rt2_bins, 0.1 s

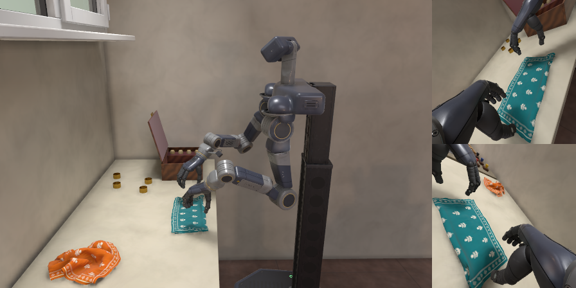R 461 23 894, 9 9 -99, 73 67 13, 70, tips 15 4 124, 21 89 125, 4 89 125, -12 90 122, -28 89 109. L 388 247 895, 11 -5 -99, -89 43 -13, 60, tips 15 -9 124, 21 -84 125, 4 -84 125, -13 -85 122, -27 -87 109. Base. Camera 181 1463 1542, 10 -95 -29, -99 -11 0

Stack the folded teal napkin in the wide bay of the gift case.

0 130 132 128 127 128 137 69 128 128 128 128 128 128 128 128 128 128 128 128 128 128 128 128 124 128 128 129 119 94 128 128 128 128 128 128 128 128 128 128 128 128 128 128 128 128 128 128
